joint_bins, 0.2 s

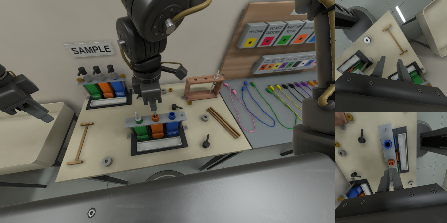R joints 132 1 -101 116 -60 33 116, 370 3 1014, 0 0 -100, -100 -6 0, 11. L joints 149 49 -121 135 -76 36 121, 364 327 1037, 0 0 -100, 76 65 0, 33. Torso joints 629. Base. Camera 123 -11 1315, 58 -9 -81, -15 -99 0

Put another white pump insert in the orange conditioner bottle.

123 126 126 130 129 121 130 19 128 128 128 128 128 128 128 76 128 128 128 128
